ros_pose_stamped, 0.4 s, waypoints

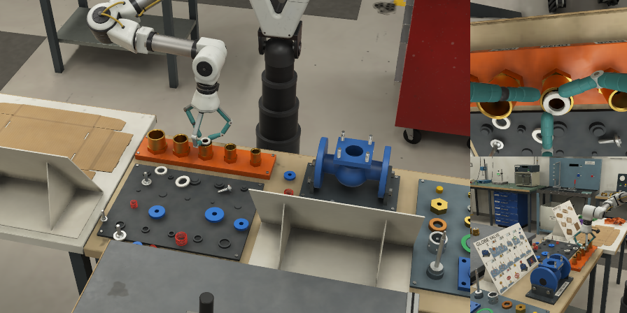R 389 -167 46, 9 -8 -99, 57 82 -2, 28, tips 0 -17 165, 19 8 166, -20 10 167. Base. Camera 2012 364 1445, -74 -19 -65, -24 97 -2
pose: {position: {x: 0.3895, y: -0.1669, z: 0.0461}, orientation: {x: 0.299, y: 0.952, z: -0.026, w: 0.055}}
gripper: {position: 0.0277}
thumb: {thumb_x: 0.0000, thumb_y: -0.0174, thumb_z: 0.1646}
index: {index_x: 0.0193, index_y: 0.0083, index_z: 0.1657}
middle: {middle_x: -0.0201, middle_y: 0.0096, middle_z: 0.1670}
base: {forward: 0.0000, left: 0.0000, turn_left: 0.000}

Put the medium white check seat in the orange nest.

pose: {position: {x: 0.3892, y: -0.1670, z: 0.0441}, orientation: {x: 0.299, y: 0.952, z: -0.026, w: 0.054}}
gripper: {position: 0.0128}
thumb: {thumb_x: 0.0000, thumb_y: -0.0173, thumb_z: 0.1641}
index: {index_x: 0.0136, index_y: 0.0076, index_z: 0.1638}
middle: {middle_x: -0.0136, middle_y: 0.0083, middle_z: 0.1635}
base: {forward: 0.0000, left: -0.0001, turn_left: 0.000}
